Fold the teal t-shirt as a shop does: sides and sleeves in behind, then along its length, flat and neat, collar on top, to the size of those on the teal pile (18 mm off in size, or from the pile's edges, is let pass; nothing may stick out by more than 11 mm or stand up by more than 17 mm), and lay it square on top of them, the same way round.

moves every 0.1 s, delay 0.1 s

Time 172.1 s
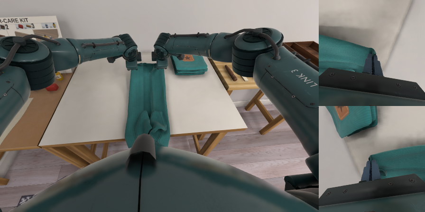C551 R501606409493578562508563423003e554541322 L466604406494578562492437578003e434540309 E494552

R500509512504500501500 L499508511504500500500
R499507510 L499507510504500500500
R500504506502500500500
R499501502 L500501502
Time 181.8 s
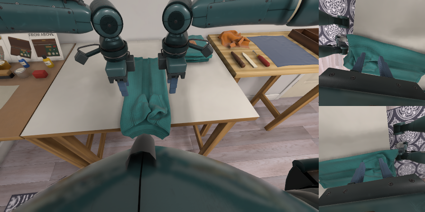C551 R511582336500600501509501400040e583516314 L471582332499600501490499599040e406515297 E494552

R501500496
hold
hold
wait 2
R493506499 L498506499
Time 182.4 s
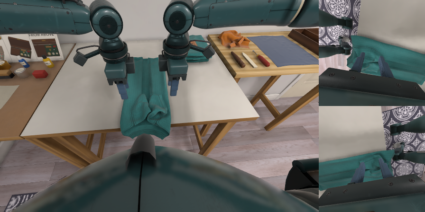C551 R511582335500600500509500400040e583516314 L471582331499600500490500599041e406515297 E494552

R486513498500500500503 L495512499500500500503
R481517497 L493517499
R479519497 L493519498e495506499
R477520497 L493520497e495506499
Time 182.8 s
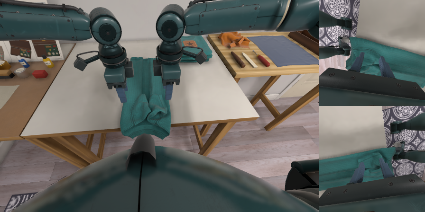C551 R505587334500600500510500400043e576520317 L469587331500600499490500599044e405518296 E494552

R477520497501500500503 L492520498e495508499
R480518497 L493518498
R484515498e482506504 L495515499500500500503
R492513499e490503502 L497513499
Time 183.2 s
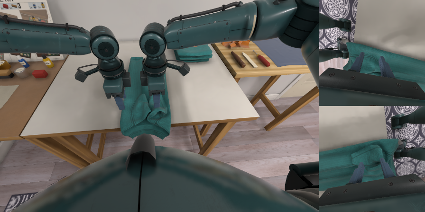C551 R495595333500600500510500400046e567523320 L466595330499600500490500599044e403521296 E494552

R497514500 L499514500
R500516500 L500517500
R500518500 L500518500
R500518500 L500517500
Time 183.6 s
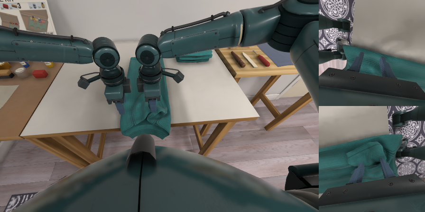C551 R494601333500600500510500400046e565525320 L466601330499600499490501599047e403524297 E494552

R500514500 L500514499
R500508500 L500508500500500500497
R500501500 L500501500500500500509
R500491500 L500491500
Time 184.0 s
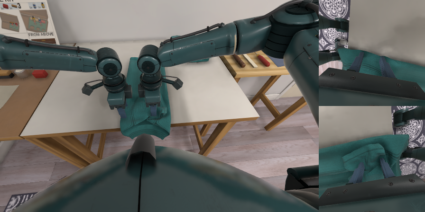C551 R494607333500600501510500400046e565529321 L466607330499600500490500599045e403527298 E494552

R500481500 L500482500
R500476500 L500476500e498485496
R502477500 L501477500
R507486501 L507486501
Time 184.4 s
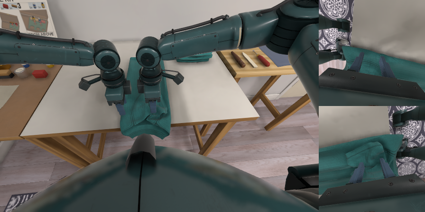C551 R494599333500600501510501400046e566524320 L466599330499600500490500599046e403522296 E494552

R513496501 L513496501
R516500501e514497497 L516500502
R515501501e512497497 L515501502
R509505501e506502499 L509503501
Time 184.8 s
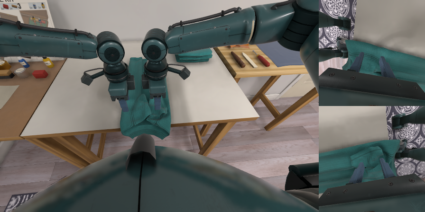C551 R499597333500600501510501400046e572523319 L471597330499600499490500599046e407522299 E494552

R503512501e501506501 L503505500
R500517500e498508502 L500508500
R499519500e497509502 L500509500
R500517500e497509502 L500508500
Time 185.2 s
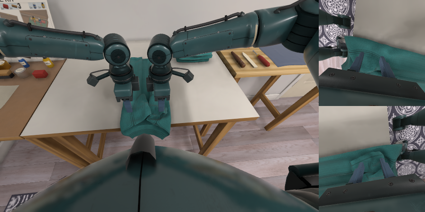C551 R501601333500600500510500400046e572525319 L473599330499600500490500599046e408523300 E494552

R500514500e499506501 L500507500
R500508500
R500502500
R500491500 L500495500
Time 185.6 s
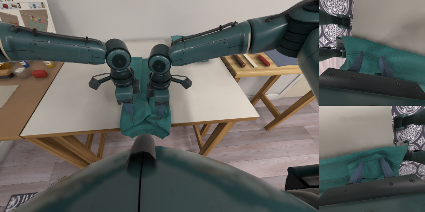C551 R501607333500600501510500400046e571527320 L473601330499600499490500599046e409524300 E494552

R500481500 L500490500
R500476500 L500488500
R501477500 L501489500
R508486500 L508494501
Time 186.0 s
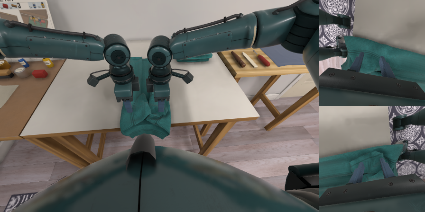C551 R501600334500600501510501400046e572524319 L473598330499600500490500599046e408522300 E494552

R515495501 L515498502e513497506
R519500502 L519500502e516497507
R518501502 L518501502
R511507501 L511506501
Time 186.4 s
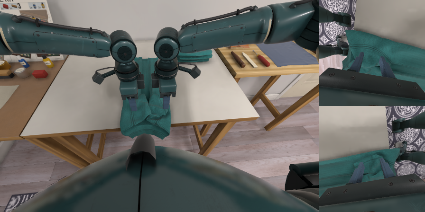C551 R507597334500600500510500400046e579523317 L479597331499600499490500599046e414522302 E494552

R503513500 L503511500
R500518500 L499515500
R499520500e497506502 L500516499
R500519500 L500515500
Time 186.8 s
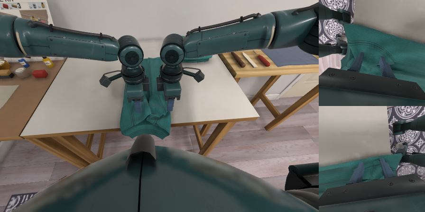C551 R509602334500600500510500400046e580525318 L481601331499600499490501599046e416524303 E494552

R500515500 L500513500
R500509500 L500508500
R500501500 L500501500
R500490500 L500492500
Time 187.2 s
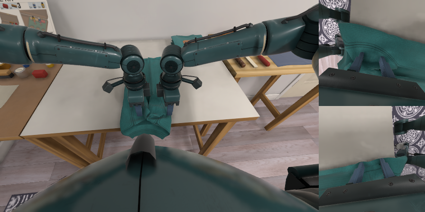C551 R509608334500600501510501400046e579527318 L481606331499600500490500599046e416527304 E494552

R500480500 L500483500e497488497
R500474500 L500478500e499485497
R500475500 L500479500
R500485500 L500488500
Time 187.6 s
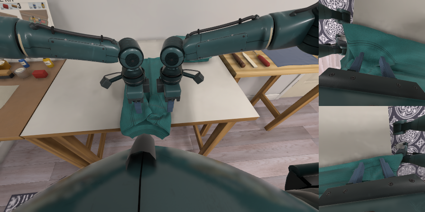C551 R509599334500600501510501400046e580523317 L481599331499600500490500599046e415522303 E494552

L500496500
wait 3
R500500500
hold
R500500501
hold
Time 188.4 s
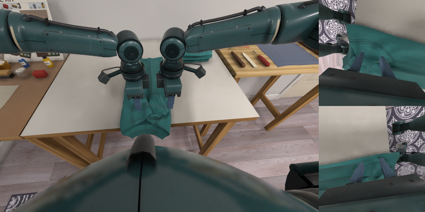C551 R509597334500600500510500400046e580523317 L481597331499600500490500599046e415521303 E494552

hold
hold
R506500500 L506500501
R513500501 L512500501
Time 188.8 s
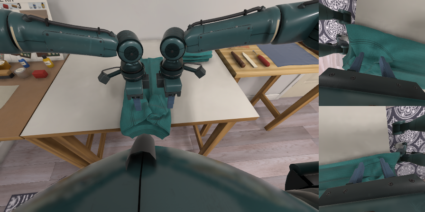C551 R510597334500600500510500400046e581523317 L482597331499600500490500599046e416522303 E494552

R516500502 L516500501
R515500501 L514501502
R509500501 L508506501
R503501500 L503511500
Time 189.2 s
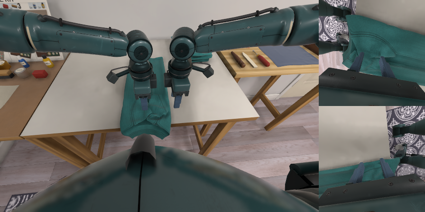C551 R516597335500600500510500400046e586523315 L487598332499600499490501599046e421523305 E494552

R500502500 L500515500
R500503500 L500516500
L500516499
R500502500 L500513499
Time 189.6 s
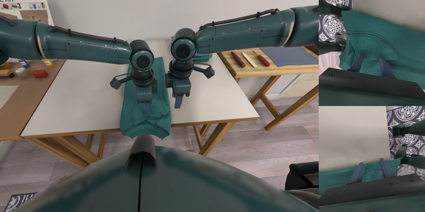C551 R516598335500600500510500400046e586523315 L488604332499600499490501599046e421527306 E494552

L499507500
L499501500
R499499500 L500493500e501492499
R499498500 L500484500
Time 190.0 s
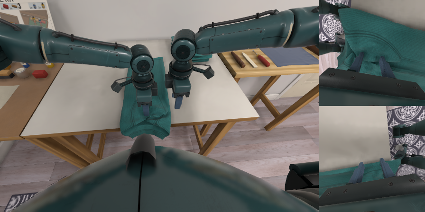C551 R516598335500600500510500400046e586524315 L488605332500600499490501599046e422526306 E494552

R500496500 L500478500
R500496501 L498478502
R497492508 L493481508
R494488516500500500497 L486484515500500500497
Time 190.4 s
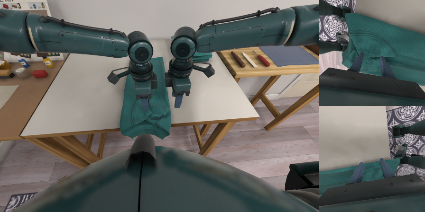C551 R515596336500600500509500400046e585523315 L486596333499600500490500599046e420522305 E494552

R492484522e488493503 L480484521
R491481526500500500496e486492503 L477481525
R490480528e483493504 L476480527
R491480527 L477481526500500500497
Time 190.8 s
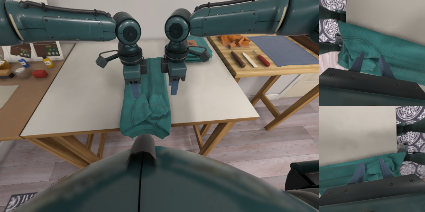C551 R512588347500600500509500400042e579520316 L477588343500600499490501599043e416520303 E494552

R492482524 L479483522
R493486519 L483486518
R496492511 L491492510
L497497503
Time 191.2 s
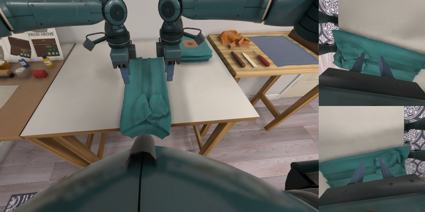C551 R509582355500600500509500400042e574519318 L470582351500600499490501599040e414519302 E494552

hold
hold
B502500500
B509500500
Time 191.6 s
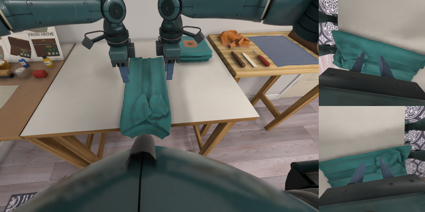C551 R509582355500600500509500400042e574519318 L469581351500600499490501599040e414519302 E494552

B523500500
B539500500
L500502502500500500500 B550500500
B553500500
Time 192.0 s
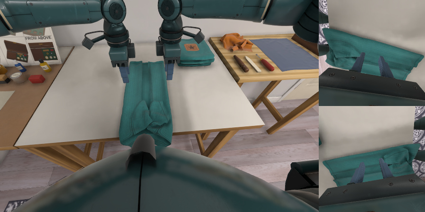C551 R509582355500600500509500400042e574519318 L469582351500600500490500599040e414519302 E494552

B550500500
B541500500
L500500500 B527500500
B511500500
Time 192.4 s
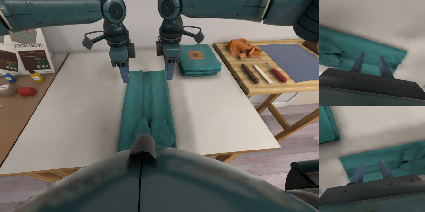C551 R509582355500600500509500400042e574519317 L469582351500600499490500599040e414519301 E494552

hold
hold
hold
hold
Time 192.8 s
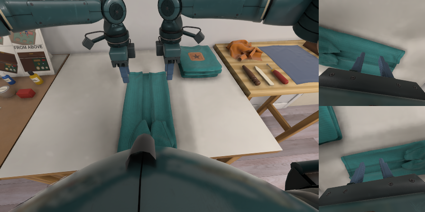C551 R509582355500600500509500400042e574519318 L469582351500600500490500599040e414519302 E494552

hold
R499503508501500500500 L500502508501500500500
R497506517502500500503 L500505517502500500503
R495509523503500501500 L500508523503500500500
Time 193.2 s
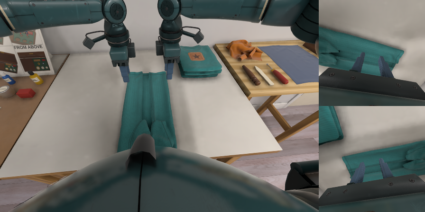C551 R508583359500600502510502400042e572520318 L470583355500600501490499599041e416520303 E494552

R495510526504500501504 L499509527504500500505
R495510529505500500500 L499510530505500501500
R495511532505500500507 L499510532505500501500
R494512532505500501500e480509504 L500510532505500500500e519508507
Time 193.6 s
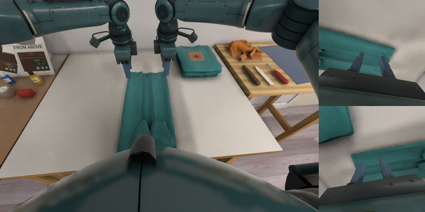C551 R506587369500600507509507401044e567523320 L469586365499600507490493599046e420524305 E494552

R494511532505500501500e479509503 L500510532505500500505
R494510530505499501500e479512503 L499509531505500500500
R495510528504499501503e480512501 L499509528505500500500
R496509524504500501500 L500507524505500501500
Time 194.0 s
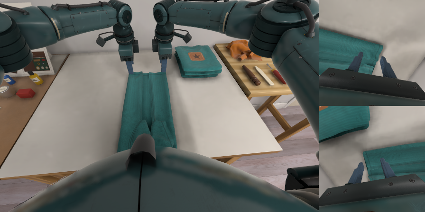C551 R504592384498599514510514402052e556529321 L469591381499599514490486598051e431529308 E494552

R497507519504500500500 L500506519504500501500
R498503511 L500503511
R499501504
hold
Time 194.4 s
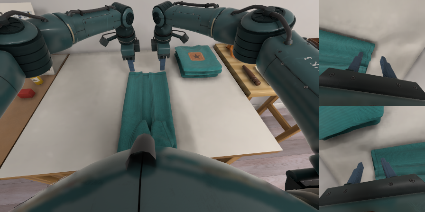C551 R503594389498598517510517402052e551532321 L469593386498598517490483598051e436532309 E494552

L500500500
hold
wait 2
R500499499
hold
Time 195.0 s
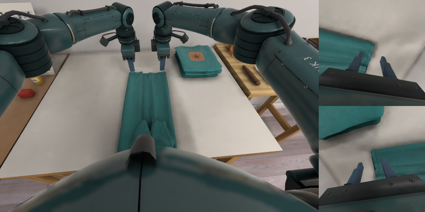C551 R503594389498598517510518402052e551532321 L469593386498598517490482598051e436532309 E494552

hold
hold
R500500499 L500500499
R500500496 L500500496 B503500500
R500500493 L500500493 B507500500
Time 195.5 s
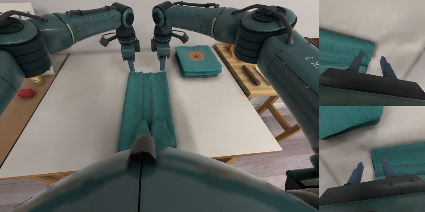C551 R503594388498598518510518402052e552532322 L469593385498598518490482598051e435532309 E494552

R501501490 L501500491 B510500499
R502501488 L501501488 B512500499
R501500487 L501500487 B513500500
R500500489 L500500489 B512500500
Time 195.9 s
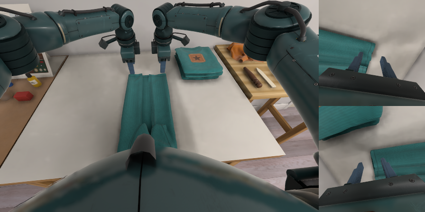C551 R503594383498598518510518402052e558530321 L469593380498598518490482598051e429530308 E494552

R500500491 L500500491 B509500500
R501499494 L500500494 B506500499
hold
L500500499
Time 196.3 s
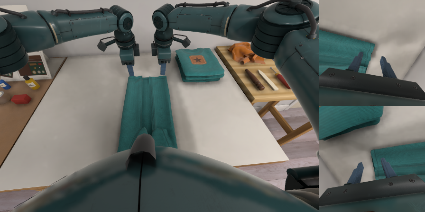C551 R503594381498598518510518402052e560529321 L469593378498598518490482598051e427529307 E494552

hold
hold
R500501500
hold
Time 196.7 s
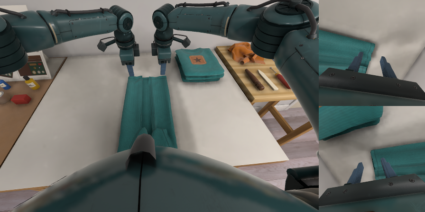C551 R503594381498598517510518402052e560529321 L469593377498598518490482598051e426529308 E494552

hold
hold
R500504501496500500495 L500504501496500500496
R499507503492500499490 L500507502492500499490
R499509503491500499500 L499509503491500499500
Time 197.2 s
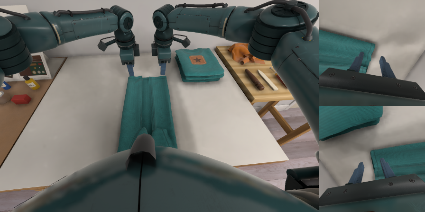C551 R504595381499599513510514401043e559530322 L469594378498599514490486599043e428530308 E494552

R499508503491500499494 L499509503491500499495
R499508503491500499500 L500509502491500499500
R499509503492500499500 L500509502491500500500
R499509501495500500500 L500508501495500500500
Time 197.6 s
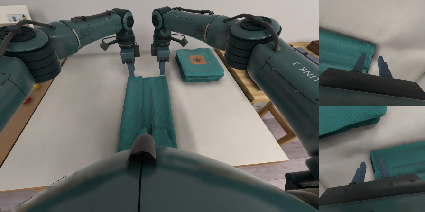C551 R503599382500600499510499401036e548536321 L469598379500600500490500599036e438536310 E494552

R500508500 L500508500
R500508501 L498509501
R500511501 L499510500
R500512500 L500511500
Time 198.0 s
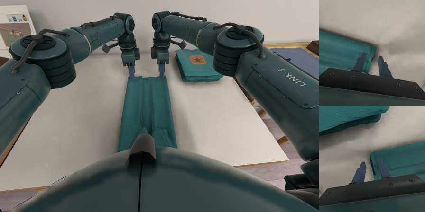C551 R503603382500600496510496401036e542539320 L469602379500600497490503599036e445540310 E494552

R500511500 L500511500
R500510500 L501510500
R500508500 L501508500
R500504500 L500504500
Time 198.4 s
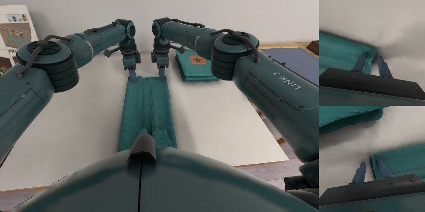C551 R503608382500600497510497401036e541543320 L469606379500600497490503599036e445543310 E494552

hold
hold
hold
R500501500499500500496 L500501500498500500496
R500501499497500500492 L500502499497500500492
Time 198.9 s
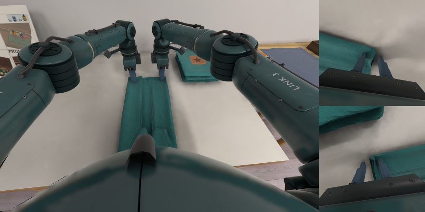C551 R503608382500600496510496401036e540543320 L469607379500600496490504599036e448543310 E494552

R500502498496500499500 L501502498497500500500
R500501498497500499496 L500500497497500499496e528507496
R500501496497500500500 Le522505496
R501501496498500500496 L501501498499500500496
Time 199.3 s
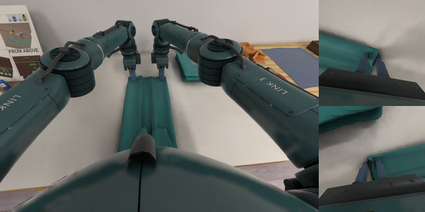C551 R503608381501600492510492401024e533545318 L469607378501600492490508599024e456545309 E494552

R500500497498500500500 L500501498e496500501
R500500498499500500496 L500501498499500500496e486498502
R500501498499500500500 L500500498499500500500e487497502
R501501498499500500496 L500500498499500500496e491498501
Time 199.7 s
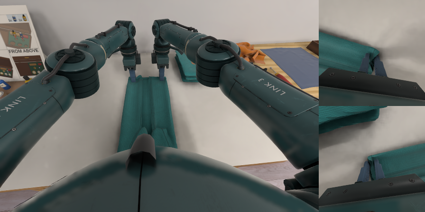C551 R503608380501599489510489401016e533545318 L469607377501600490490510599016e454545309 E494552

L500501498e491499501
R500501500500500499497 L500501498500500500497e488498503
R500501499 L500500498e487496503
R500501498500500500497 L500501497500500500497
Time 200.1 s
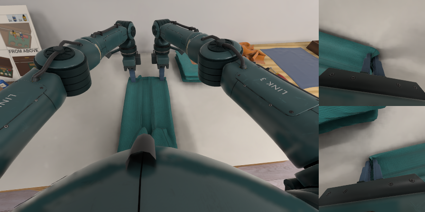C551 R503608379501599488510488401009e533545318 L469607376501599490490510599009e451545309 E494552

R501500498
R500500497 L500501498
L500501497
R500500498 L500501497
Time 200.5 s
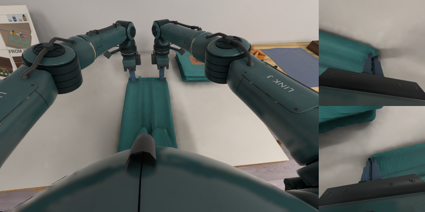C551 R503608378501599488510488401004e539544319 L469607375501599490490510599005e445543310 E494552

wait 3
R500501500
hold
hold
R500502501
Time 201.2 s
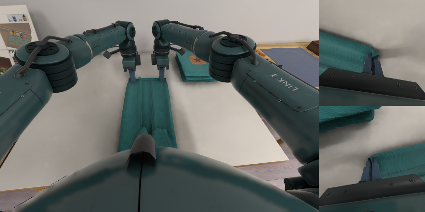C551 R504608378501599488510488401004e540543320 L469607375501599490490510599005e444543310 E494552

hold
hold
R500496500501500500500 L500496500501500500500
R500491500502500500500 L500491499502500500500
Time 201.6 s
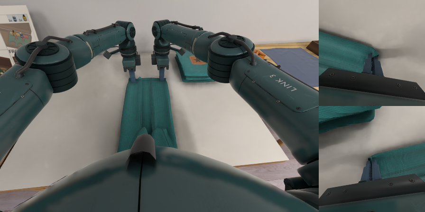C551 R503608378501599488510488401004e541543320 L469606375501599490490510599005e443542310 E494552

R500487499503500500500 L500487499503500500500
R500485498504500500500 L500485499504500500500
R501483498504500501500 L500483498505500500500
R500481497505500501500e520482502 L500482497505500500500
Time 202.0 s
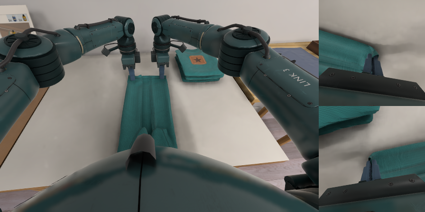C551 R503603378501600493510492401004e547540321 L469602374501600494490506599004e437538310 E494552

R500481496505500500500e517481501 L500480496504500500500
R501480495505500500500e517482500 L500480495504500501500
R501480494505500501500e519483499 L500479494505500501500e484480495
R501479492505500501500 L500479493506500500500
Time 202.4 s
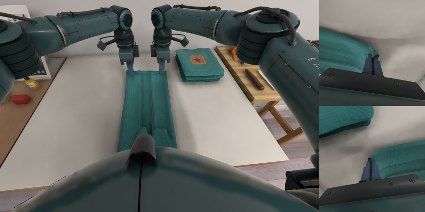C551 R503595376500600500510500401004e555532322 L469593372500600501490499599004e429532308 E494552

R500479491505500501500 L500479492506500500500
R500479490506501500500 L500480491506500501500
R501479490506501500500 L501480490505501501500
R501480488506500501500 L500480488505501500500
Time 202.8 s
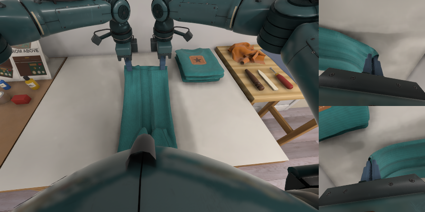C551 R503585372499599510509510401004e564523320 L469583368499599512490488599004e420523305 E494552

R501481488505500501500 L500481487506500500500
R502482487505500500500e513484494 L501482487506500500500
R502483486505500500500e512484493 L501483487505500501500e490484491
R501485486505500500500 L501484487505500501500
